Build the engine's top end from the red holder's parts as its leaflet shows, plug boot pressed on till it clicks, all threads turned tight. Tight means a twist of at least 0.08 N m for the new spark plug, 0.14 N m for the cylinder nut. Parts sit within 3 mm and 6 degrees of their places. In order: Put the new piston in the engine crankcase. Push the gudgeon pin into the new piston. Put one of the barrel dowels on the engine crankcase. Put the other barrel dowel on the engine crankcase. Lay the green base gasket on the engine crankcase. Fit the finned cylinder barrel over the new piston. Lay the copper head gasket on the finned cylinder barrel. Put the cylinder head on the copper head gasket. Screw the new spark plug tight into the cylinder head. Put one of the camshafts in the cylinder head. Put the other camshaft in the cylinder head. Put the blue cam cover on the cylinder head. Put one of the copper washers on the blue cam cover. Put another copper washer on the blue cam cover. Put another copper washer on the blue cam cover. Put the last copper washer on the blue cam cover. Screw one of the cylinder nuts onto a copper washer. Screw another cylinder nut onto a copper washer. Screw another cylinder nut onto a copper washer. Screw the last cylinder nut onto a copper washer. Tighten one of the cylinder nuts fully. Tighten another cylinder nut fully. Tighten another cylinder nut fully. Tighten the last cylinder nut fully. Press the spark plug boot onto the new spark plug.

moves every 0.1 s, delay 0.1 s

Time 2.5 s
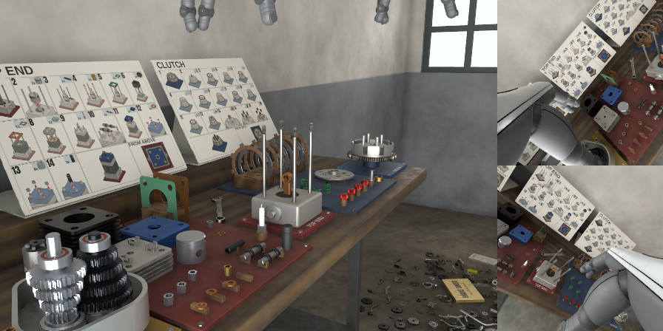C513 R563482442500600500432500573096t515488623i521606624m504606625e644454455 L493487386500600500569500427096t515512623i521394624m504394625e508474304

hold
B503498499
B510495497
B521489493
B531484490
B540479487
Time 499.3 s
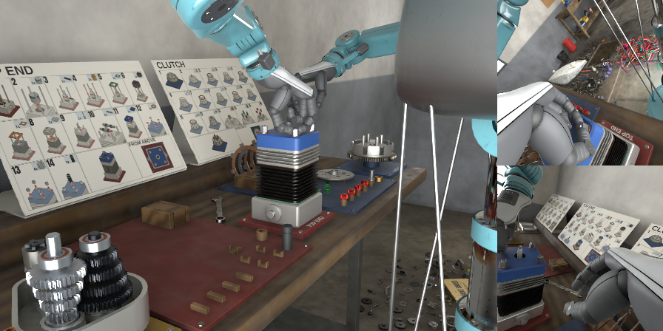C513 R531529524486586451402482495021t515529625i521565625m504565625e611476505 L520536472501600500410501457002t518466606i518442608m506456571e484475395

L501501499500521500500m500500497
L500501499500514501500m500500497
hold
Lm500500497
hold
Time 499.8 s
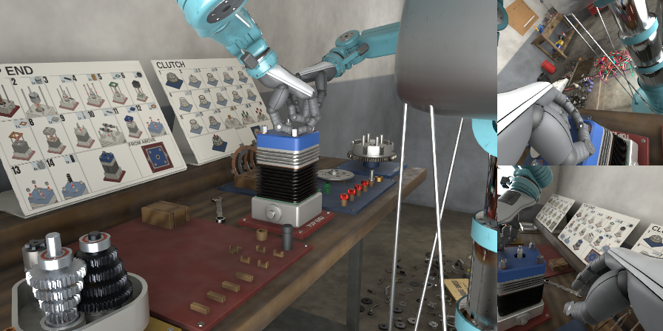C513 R531529524486586451402481495021t515529625i521565625m504565625e611476505 L520536472500600501403500477001t518465606i518442609m507456566e485475400

L500501499500501500500t503474481m500500497
L500501499500509500500
L500501499500517500500
L500501499500521500500m500499499
L500501499500522500500
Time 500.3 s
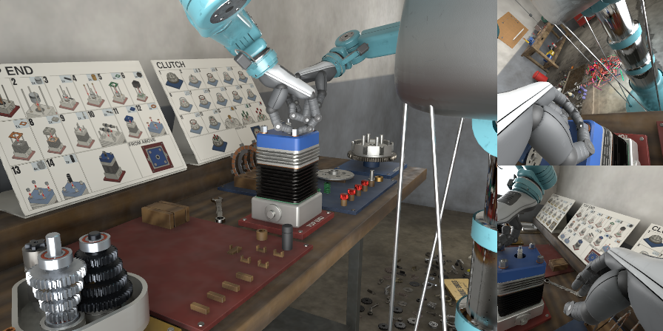C513 R531529524486586451402481495021t515529625i521565625m504565625e611476505 L520536472501600501400501497001t518465606i518442609m507456563e487474406

L500501499500522501500
L500501499500520501500
L500501499500512500500
L500501499500505500500
hold
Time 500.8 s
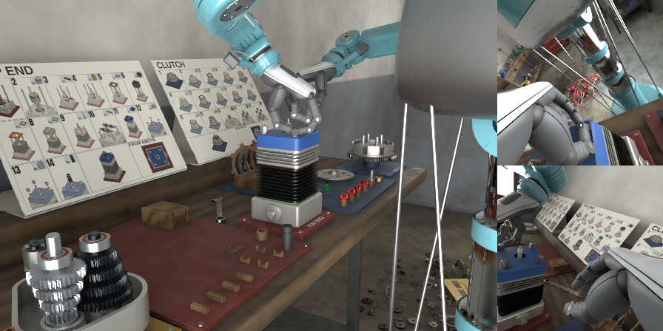C513 R531529524486586451402481495021t515529625i521565625m504565625e611476505 L520536472501600501403501524002t518465606i518442609m507455563e489473413

hold
L500501499500510500500
L500501499500518500500
L500501499500514501500
Li507526477
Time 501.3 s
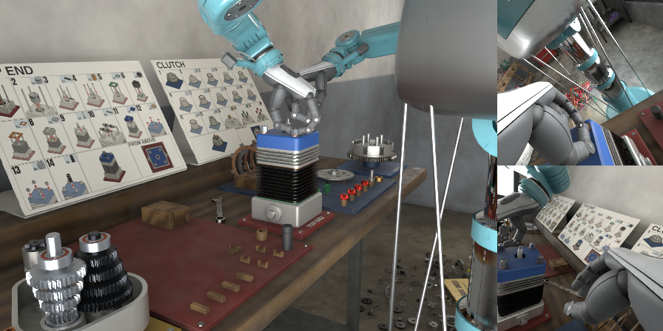C513 R531529524486586451402481495021t515529625i521565625m504565625e611476505 L520536471500600500409500541002t519465606i518442609m507455563e491473417

hold
L499501499500500500500
L499501499500502500500
L499501499500509500500
L500501499500516500500
